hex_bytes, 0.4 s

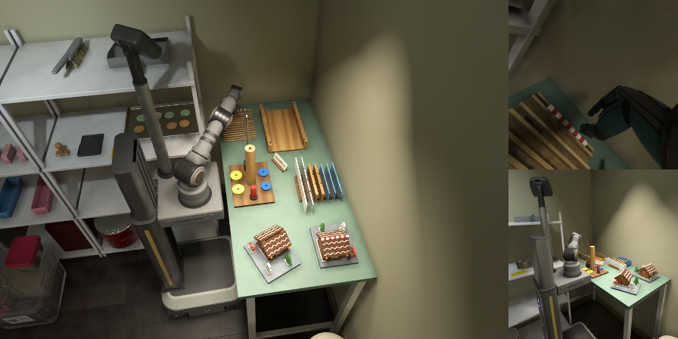R -118 1313 1586, 8 99 13, -14 -12 98, 9, tips 12 24 105, 13 55 106, 6 37 62. Base. Camera 2243, -1 77 64, 100 1 0

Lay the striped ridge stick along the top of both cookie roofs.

8197DD8E48148067EFE2F800800800800800800800800800800800800
